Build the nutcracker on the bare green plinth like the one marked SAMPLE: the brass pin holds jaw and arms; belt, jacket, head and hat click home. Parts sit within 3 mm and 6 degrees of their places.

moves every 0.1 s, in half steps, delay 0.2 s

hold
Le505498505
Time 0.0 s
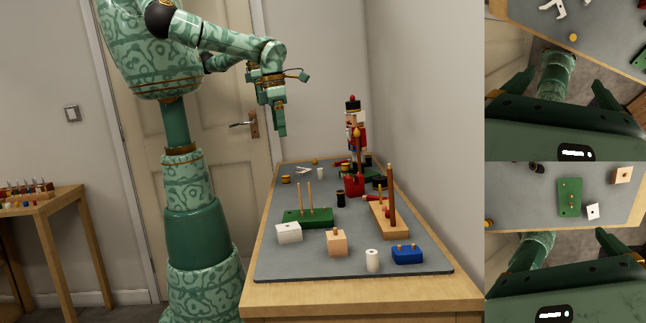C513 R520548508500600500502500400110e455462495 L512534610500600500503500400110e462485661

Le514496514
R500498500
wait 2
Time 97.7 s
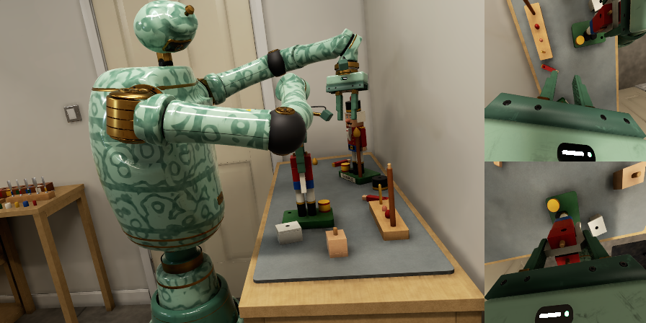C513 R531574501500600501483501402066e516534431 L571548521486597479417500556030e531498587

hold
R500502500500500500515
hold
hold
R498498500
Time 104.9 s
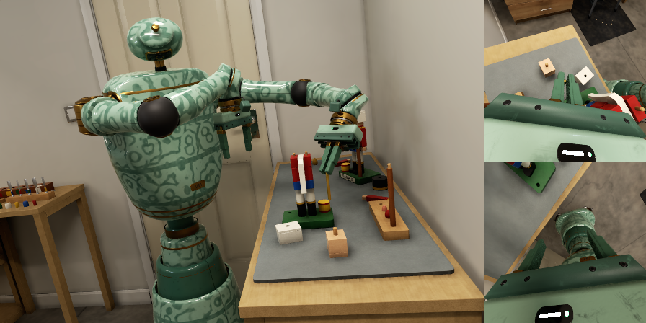C513 R487560519500600502428501430081e449519458 L541572474450570450429499570007e549527570

hold
L498498502
hold
hold
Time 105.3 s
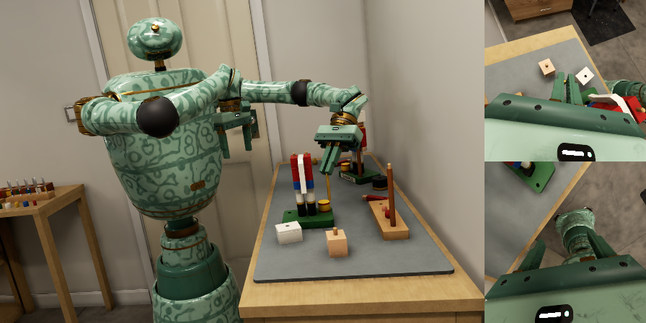C513 R487560519500600502428501430081e449519458 L542572473450570450429499570007e549527570

R483510478 L495474505499502490500
R466522454 L487446510497504478500
R446532430e432536443 L476420515497508462500
R436540414e411546437 L463410523499514448500
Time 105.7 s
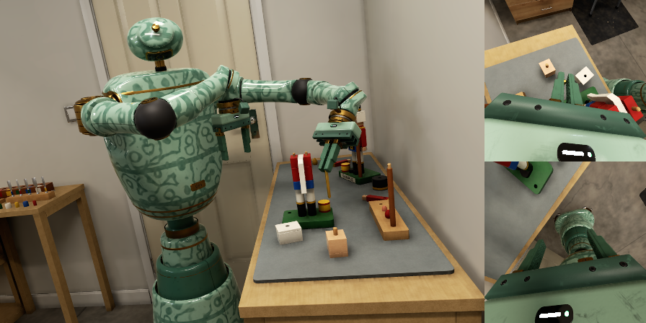C513 R484563514500600502428501430081e444521454 L541567474455573449430505571007e551523573

R431544406e395548439 L450418533502518437500
R431544404e384548447 L437436541503520433500
R431544404e377546458 L428460548509522432500
R429546405e373542471 L424478550515522431500
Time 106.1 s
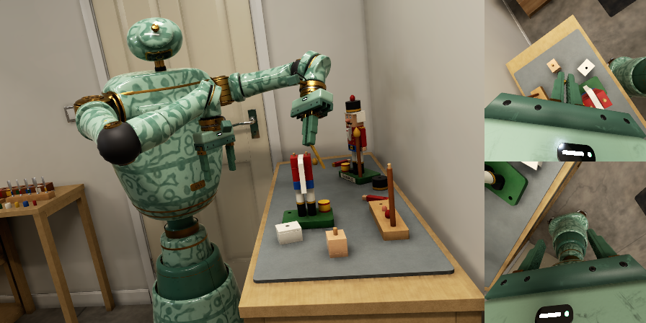C513 R470572495500600502428502430081e423531441 L531550480484586452447533578007e552504578

R431546404e370538481 L424492550519522433500
R433542408e376532494 L424502550524524434500
R446534425498500502500e401522501 L424512552528524438500
R461526447 L426522552532522439500
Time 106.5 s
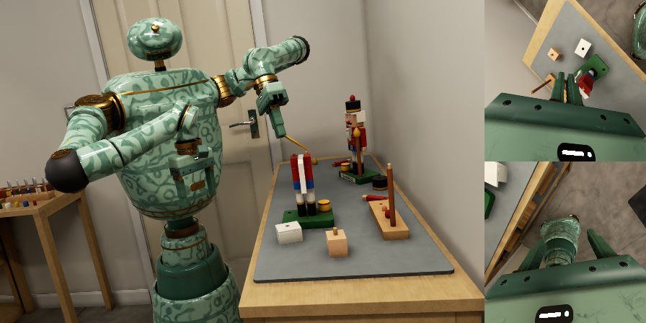C513 R456581475500600502428502430081e395540437 L515548491520590462480542589007e544486571

R480514472 L434546549536520441500
L443568544539518442500
R500498498 L462586535538516451500
L483590524533512461500
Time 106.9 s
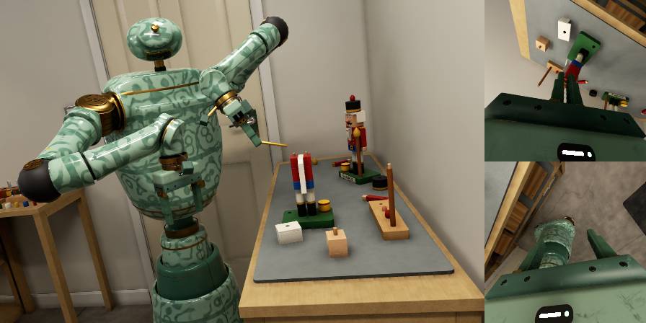C513 R450585468499600501428500430081e386541438 L500557501554581478509520597007e522474548

L510566511521506477500
L526532501511504489500
L522510499
R500500502
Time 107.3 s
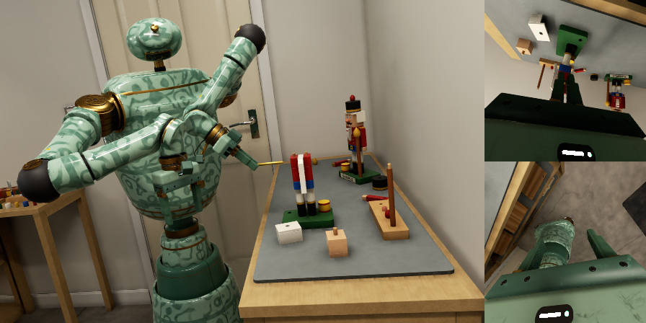C513 R450585468499600501428500430081e386541438 L501571504568572487518501598007e510480535

hold
hold
L500500502
hold
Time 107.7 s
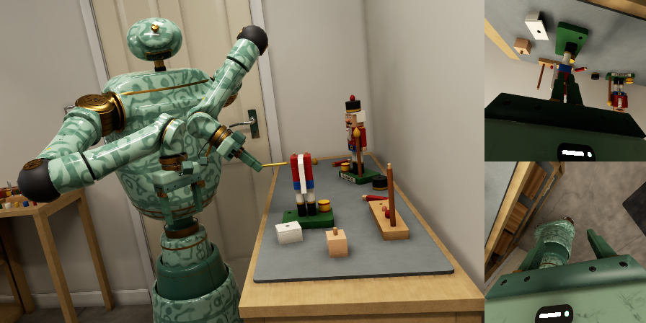C513 R450585468499600501428500430081e386541438 L502571504568572487518500598007e510481535

R500498502
hold
hold
L500498500
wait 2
L506498501
L512496500500500498500
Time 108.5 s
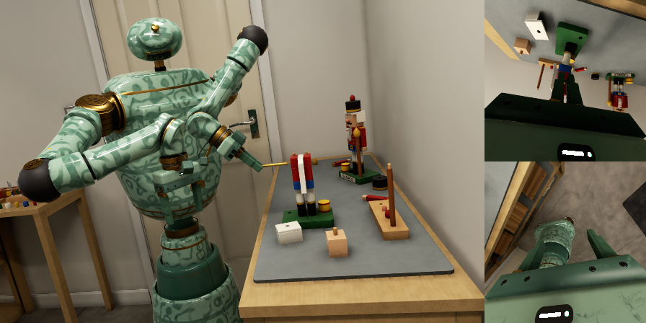C513 R450585468499600501428500430081e386541438 L502571504568572487518500598007e511481535

L514496500
L512498498
L514500498
L516500498
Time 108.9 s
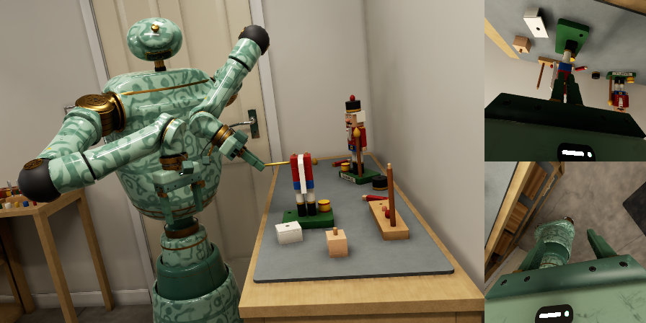C513 R450585468499600501428500430081e386541438 L505571504569571487518500598007e512481537

L518498498
L520498497
L520498497
L520498497
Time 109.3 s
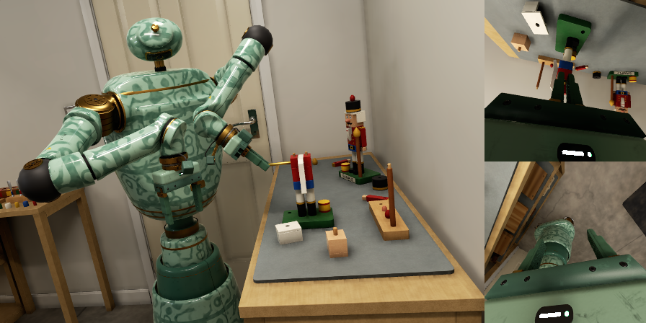C513 R450585468499600501428500430081e386541438 L508571503569571487518500598007e515481538

L520498497
L518498498
L510498499
hold
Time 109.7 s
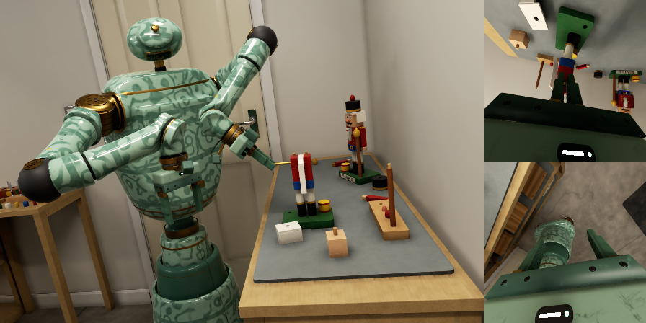C513 R450585468499600501428500430081e386541438 L512571502569572487518500598007e519482540

hold
L500498500500500500511
hold
hold
